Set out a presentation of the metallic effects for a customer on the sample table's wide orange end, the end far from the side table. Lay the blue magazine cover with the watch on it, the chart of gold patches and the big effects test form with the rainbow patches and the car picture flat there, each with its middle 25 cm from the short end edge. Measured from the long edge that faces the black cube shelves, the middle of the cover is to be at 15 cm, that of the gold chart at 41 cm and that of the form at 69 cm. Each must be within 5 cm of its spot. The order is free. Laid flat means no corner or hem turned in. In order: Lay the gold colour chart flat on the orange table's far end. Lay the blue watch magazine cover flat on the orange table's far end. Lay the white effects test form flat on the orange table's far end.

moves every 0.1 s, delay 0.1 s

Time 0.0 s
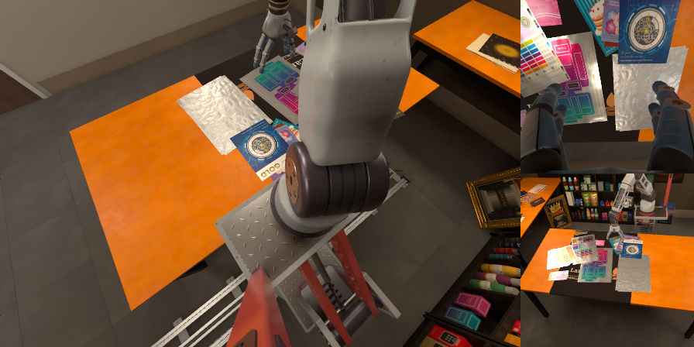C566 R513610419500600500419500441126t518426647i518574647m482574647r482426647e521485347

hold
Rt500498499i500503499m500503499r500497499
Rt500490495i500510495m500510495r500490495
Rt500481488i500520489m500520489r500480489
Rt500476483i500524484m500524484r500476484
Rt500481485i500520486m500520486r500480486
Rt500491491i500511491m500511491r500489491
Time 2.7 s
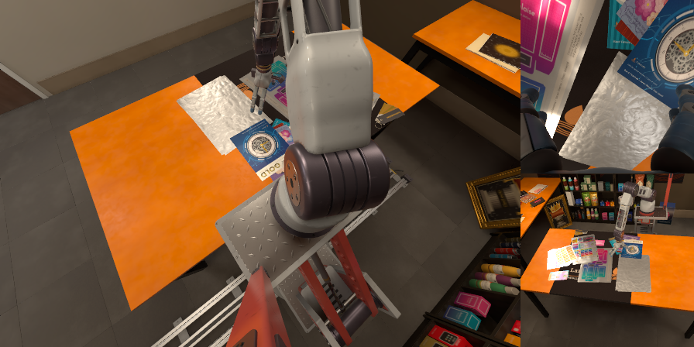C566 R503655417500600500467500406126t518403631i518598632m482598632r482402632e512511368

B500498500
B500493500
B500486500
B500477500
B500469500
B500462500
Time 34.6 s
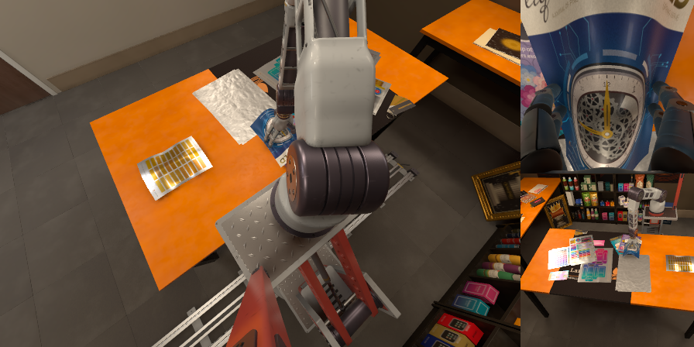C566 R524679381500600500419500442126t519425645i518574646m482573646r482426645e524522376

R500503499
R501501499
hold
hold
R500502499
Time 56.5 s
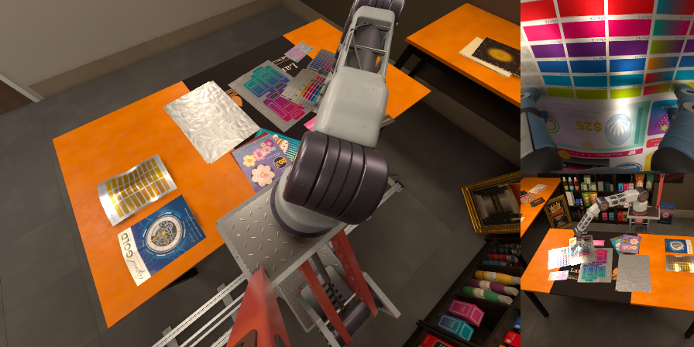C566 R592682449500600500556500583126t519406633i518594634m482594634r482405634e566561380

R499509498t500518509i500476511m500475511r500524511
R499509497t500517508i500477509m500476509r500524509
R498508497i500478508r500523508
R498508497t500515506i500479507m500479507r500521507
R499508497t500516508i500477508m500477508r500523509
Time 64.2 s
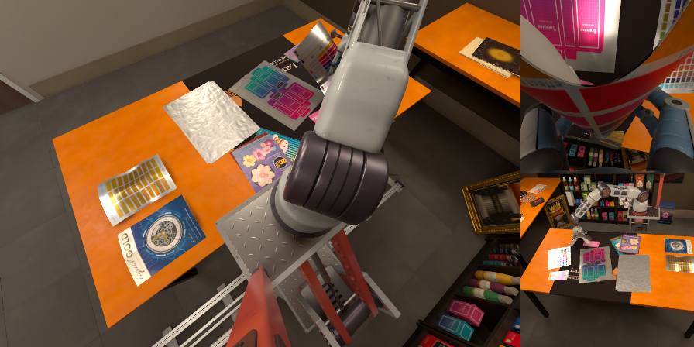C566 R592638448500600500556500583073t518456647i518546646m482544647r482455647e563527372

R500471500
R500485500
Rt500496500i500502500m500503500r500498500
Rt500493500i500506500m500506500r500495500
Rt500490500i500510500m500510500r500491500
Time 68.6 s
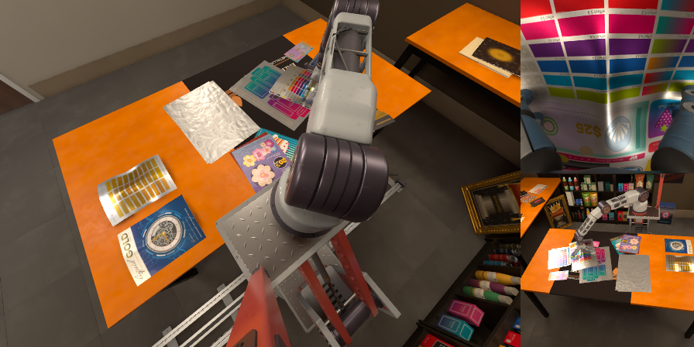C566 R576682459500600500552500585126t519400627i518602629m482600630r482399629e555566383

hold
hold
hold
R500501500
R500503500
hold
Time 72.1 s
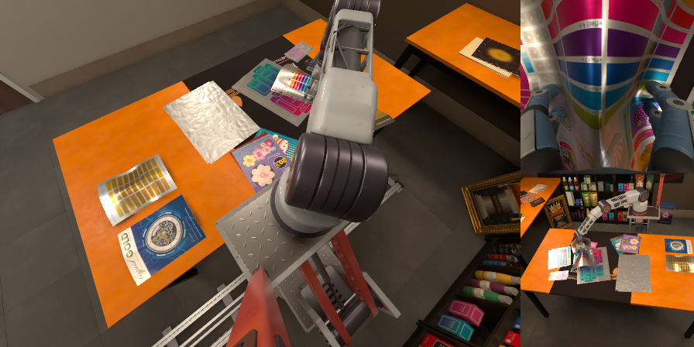C566 R576679460501600502552498585123t518425644i518564648m482564648r482425644e555564383

R498513495t500508504i500493501m500492501r500505503
R498512495i500494500m500494500r500503502
R499511495r500503502
R499510495i500495500m500495500r500502502
R499508496t500505501i500496500m500495500r500501501
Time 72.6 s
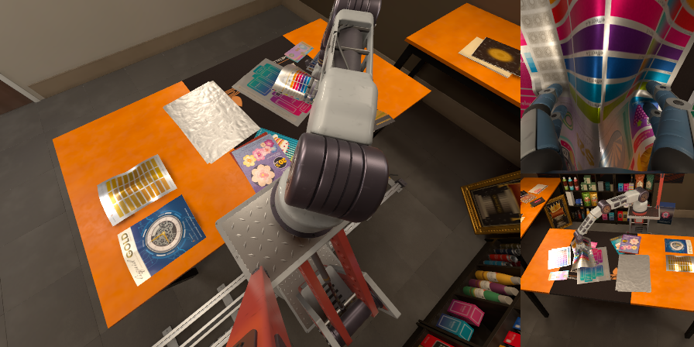C566 R576679460500600501552500585121t518428646i518565648m482565647r482427646e555564383

R499507496t500504501i500497500m500496500r500500501
R499505497r500499500
R499504498t500504501
R499503498
R500501499i500497500m500497501
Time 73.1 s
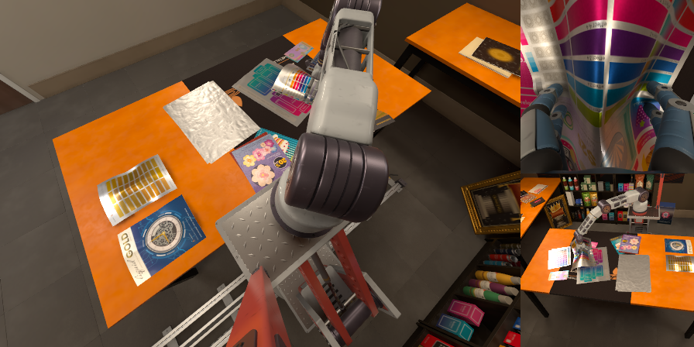C566 R576679459500600500552500585121t518428646i518565647m482565646r482426646e555563383

R500501499
hold
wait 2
Rt500502501i500500501m500500501r500502501
Ri500504500m500503500r500503500
Rt500501500i500505500m500505500r500504500
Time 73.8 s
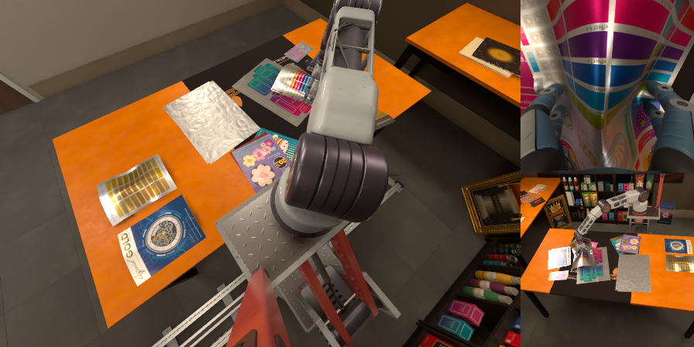C566 R576678459500600500552500585120t518429646i518565646m482565647r482425646e555563383

Rt500501500i500504500
Rm500502500r500505501
Ri500499501r500505502
Rt500502501m500498501r500506502
Ri500497502
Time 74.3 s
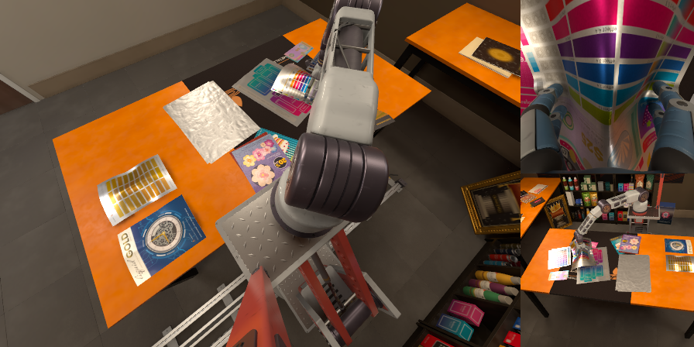C566 R576678459500600500552500585126t518429646i518573645m482573646r482427645e555563383

Ri500496502m500497501r500506502
Rm500496502r500506503
Ri500497501r500507502
Rt500504500i500495500m500494501r500507501
R500501500t500507500i500492500m500491500r500510500
R500500500t500510500i500490500m500488500r500512500
R500499500t500511501i500488501m500487501r500514501
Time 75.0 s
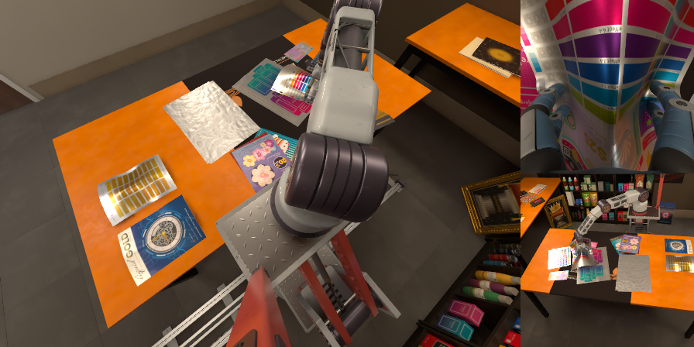C566 R576678459500600500552500585120t518433646i518568646m482568646r482432646e555562383

Rt500509501i500487501m500487501r500514501
R500500500t500507501i500487501m500489501r500508501
R499499499t500506500i500494500m500494500r500507501
R499498499t500507500i500494500m500495500r500507501
R500498500t500507500i500494500m500495500
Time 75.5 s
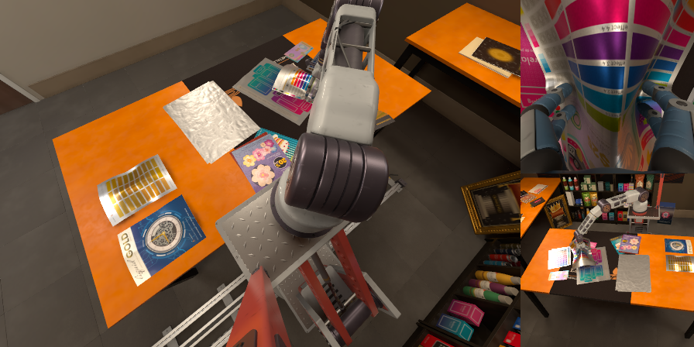C566 R576677459500600500552500585099t518443647i518558646m482556646r482442646e555561383

R500498500t500501500r500506500
R500498500t500502500
R500498500t500502500i500495501
R500498500t500503500
R500497500i500492501m500493501r500507501
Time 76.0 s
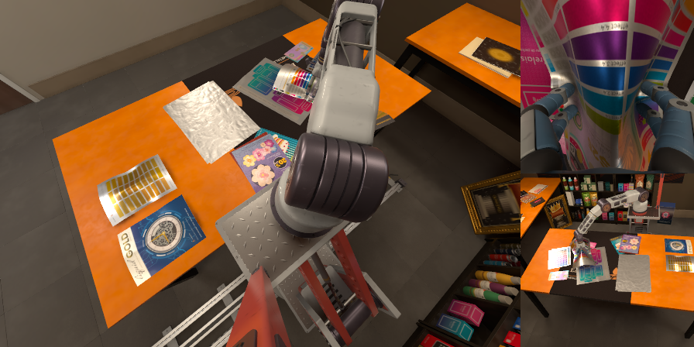C566 R576675459500600500552500585093t518446646i518555646m482554646r482445646e555560383

R500498500t500507501i500485501m500486501r500515501
R500498500t500512501i500478500m500479500r500522501
Rt500512500i500480499m500481499r500521499
Ri500486499m500488499r500515499
Rt500504499i500493499r500509499
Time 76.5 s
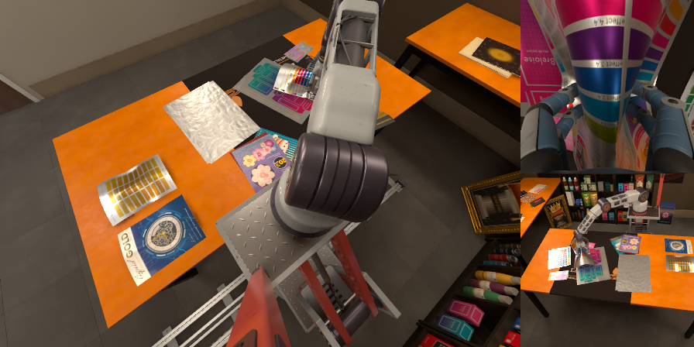C566 R576674459500600500552499585065t518458647i518538647m482536646r482460647e555558382

Rt500503500m500498500
Rt500505500i500494500m500496500r500507500
R500501500t500504500i500496500m500498500r500505500
R500499500
R500498500
R499497499i500497500
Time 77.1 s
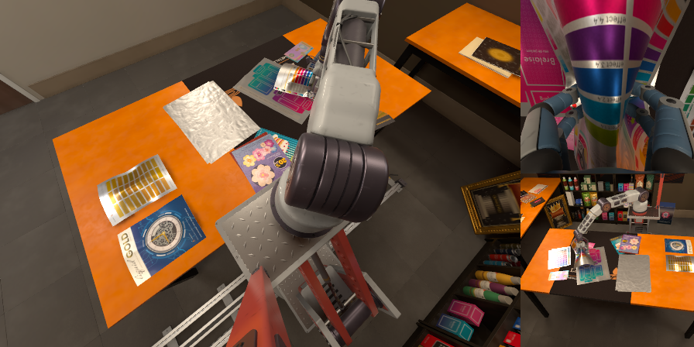C566 R576674459500600501552499585059t518461647i518537647m482534646r482463647e555558382

R499496499t500501500m500499500r500503500
R500495500
R500495501i500498500
R500494500
R500493500
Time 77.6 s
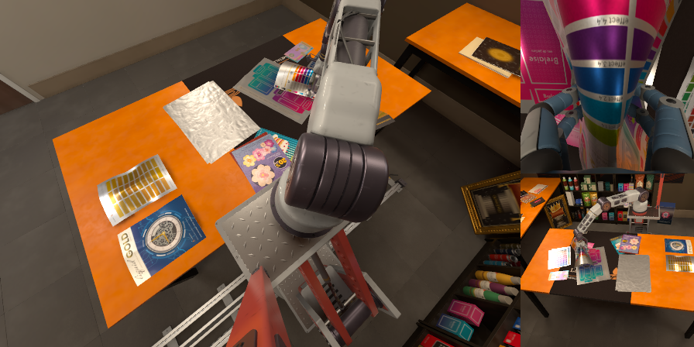C566 R576672459500600500552500585060t518461647i518537647m482535646r482463647e555556382

R500492500r500502500
R500491500
R500488500
R500486500
R500480500
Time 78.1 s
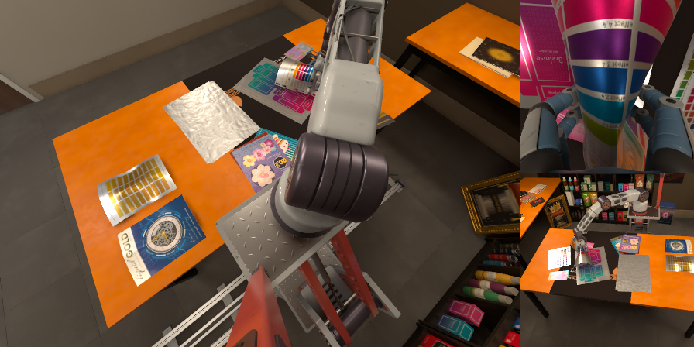C566 R576667459500600500552500585059t518462647i518536647m482535646r482463647e555552382

R500474500
R500466500
R500461500
R500455500
R500452500
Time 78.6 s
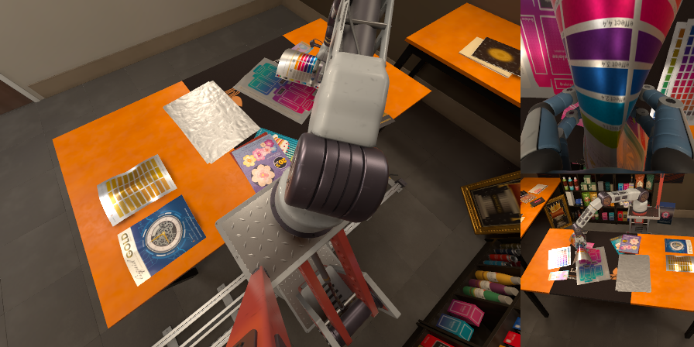C566 R576653459500600501552499585059t518462647i518536647m482535646r482463647e555542380

R500450500
R500452500
R500459500
R500468500
R500482500
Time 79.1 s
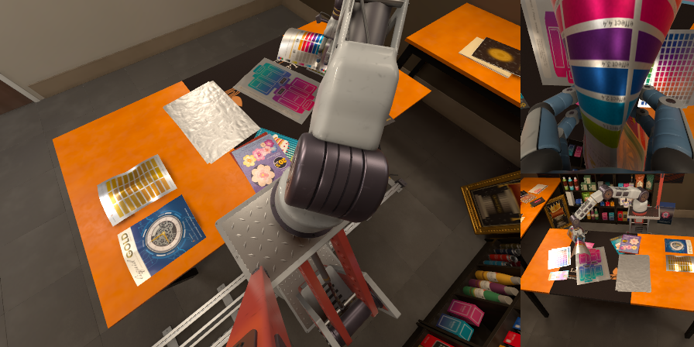C566 R576630459500600501552499585059t518462647i518536647m482535646r482463647e553527375

hold
hold
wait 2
B500501500
B500506500
B500515500
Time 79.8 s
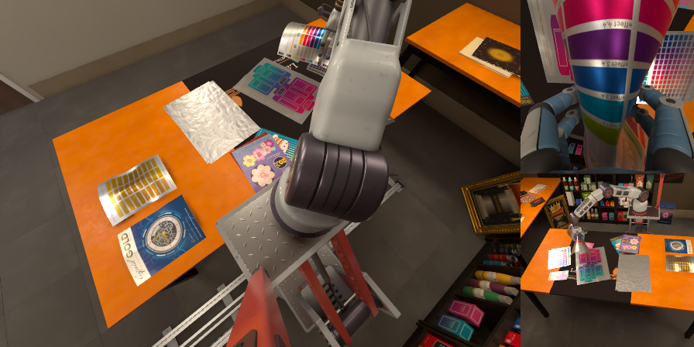C566 R576625458500600500552500585059t518462647i518536647m482535646r482463647e553525374

B500525500
B500535500
B500544500
B500553500
B500560500
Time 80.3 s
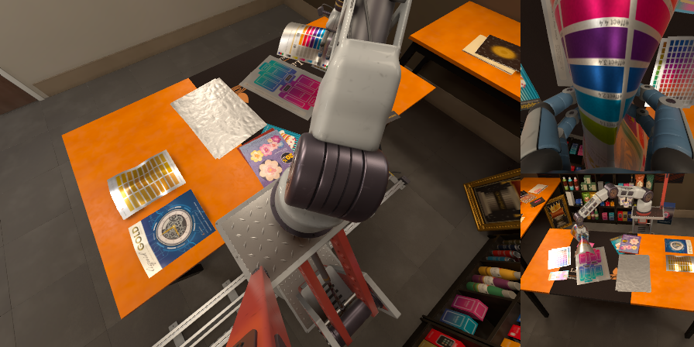C566 R576625459500600500552500585059t518462647i518536647m482535646r482463647e551525372

B500566500
B500570500
B500573500
B500575500
B500575500
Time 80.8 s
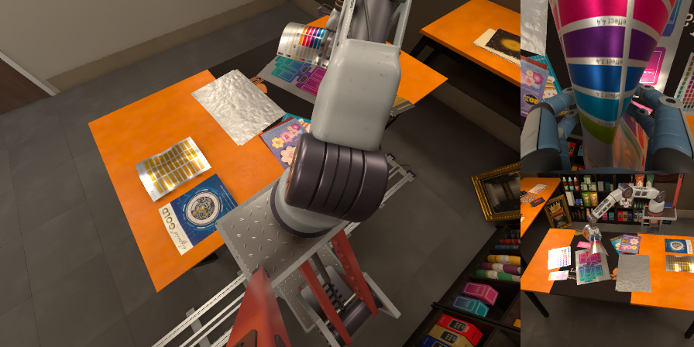C566 R576625458500600500552500585059t518462647i518536647m482535646r482463647e550525372

B500574501
B500571501
B500567500
B501562500
B501555500
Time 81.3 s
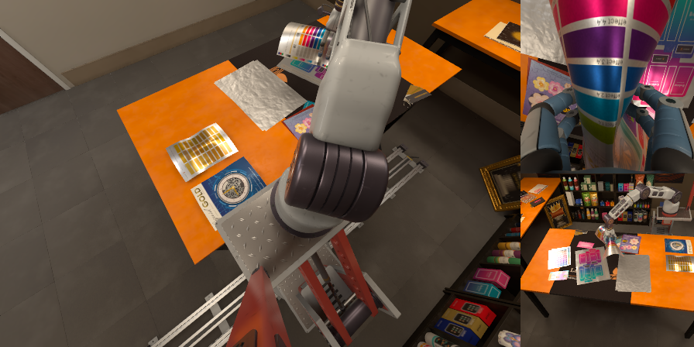C566 R576625459500600500552500585059t518462647i518536647m482535646r482463647e551525373

B500547500
B499538500
B500529500
B500519500
B500509500
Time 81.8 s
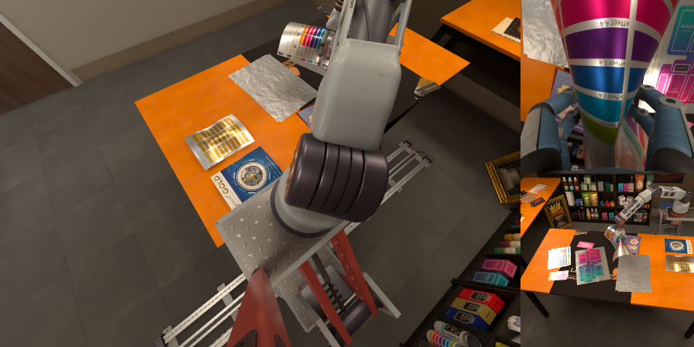C566 R576625459500600500552500585059t518462647i518536647m482535646r482463647e553525374

hold
hold
hold
hold
hold
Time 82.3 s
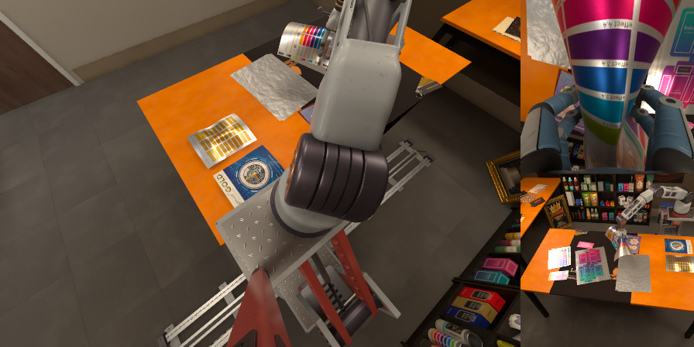C566 R576625459500600500552500585059t518462647i518536647m482535646r482463647e553525374

R487500498500497500500
R472500495500494500500
R456499493500491500500
R450500492499490500500
R444500491500489500500
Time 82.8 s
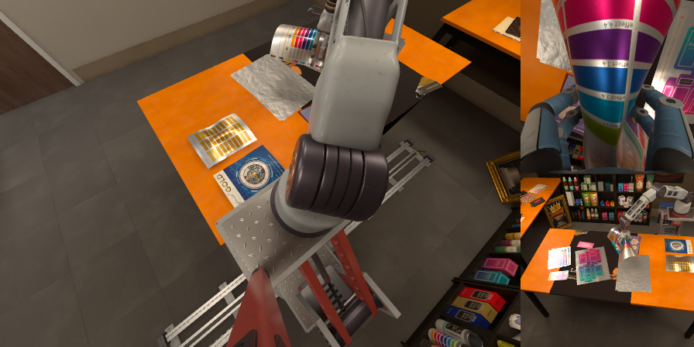C566 R561625456500600500543500590059t518462647i518536647m482535646r482463647e545519373

R442500491500488500500
R442499490500488500500
R442500491499488501500
R442500491500488501500
R442500491500488500500
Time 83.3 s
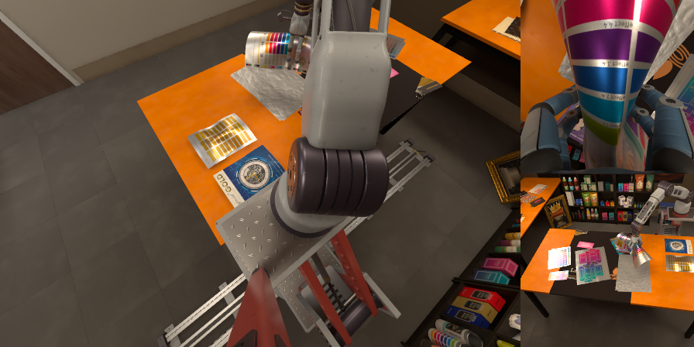C566 R532625452500600500523500597059t518462647i518536647m482535646r482463647e530513371

R442500490500488500500
R443500491500488500500
R443499491500488501500
R442500491500488501500
R442501491499488500500
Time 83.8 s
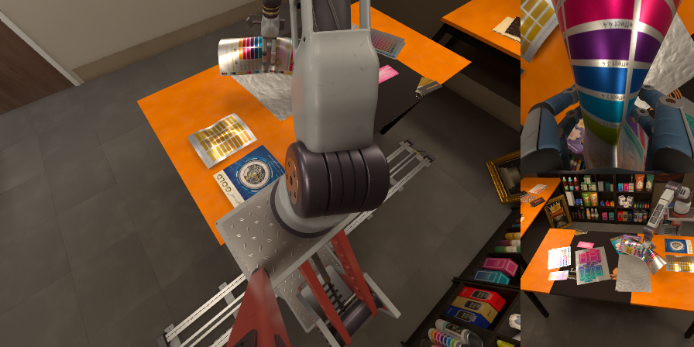C566 R506625447500600500504500600059t518462647i518536647m482535646r482463647e518510369

R442500491500488500500
R443500491500488500500
R443499491500488501500
R442500492500488501500
R442500491500488501500
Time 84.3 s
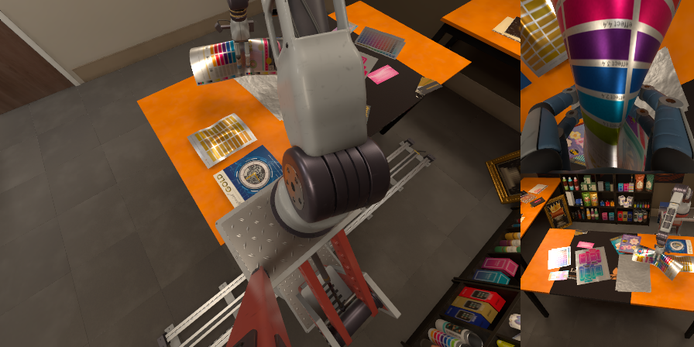C566 R474625442500600500482500598059t518462647i518536647m482535646r482463647e499512366

R442501491500488500500
R442500491500488500500
R442499492500488500500
R443500491500488500500
R442501491500488501500
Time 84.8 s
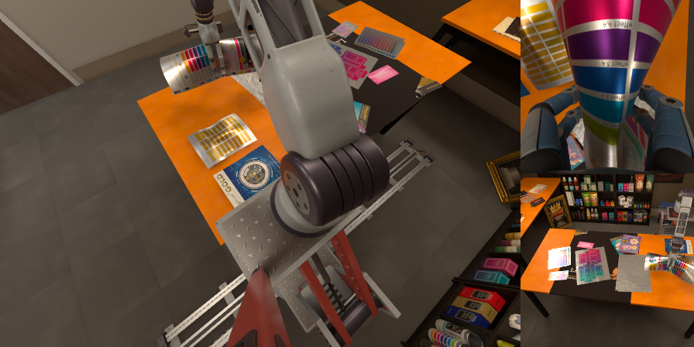C566 R446625438500600500461500592059t518462647i518536647m482535646r482463647e484518363

R442501491500488501500
R442502492500488500500
R444507492500489500500
R452521492500491501500
R463536494500493501500
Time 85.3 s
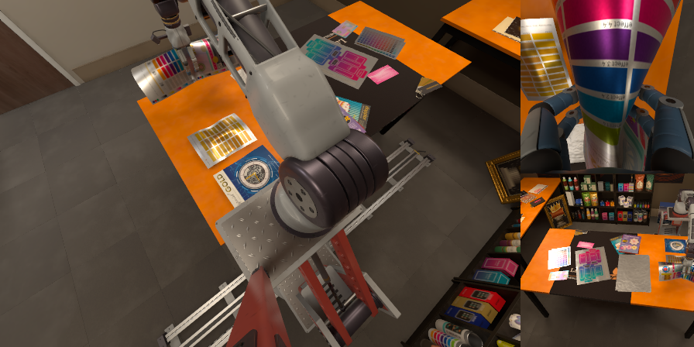C566 R420627433500600500446500584059t518462647i518536647m482535646r482463647e472529361

R479549497500495500500
R491555499
R499556500
R499554500
R499548501
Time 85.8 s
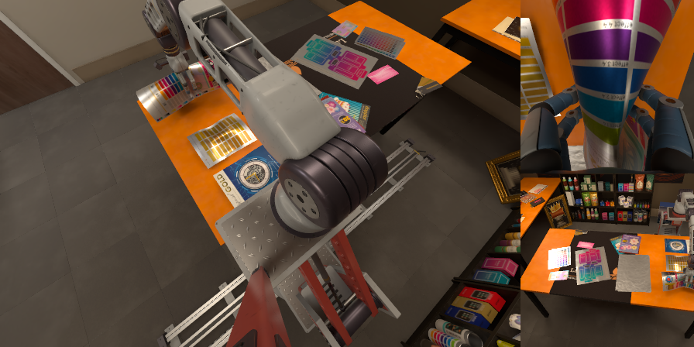C566 R412652432501600499441501581059t518462647i518536647m482535646r482463647e465549363

R500541500
R500531500
R500523500
R500513501
hold
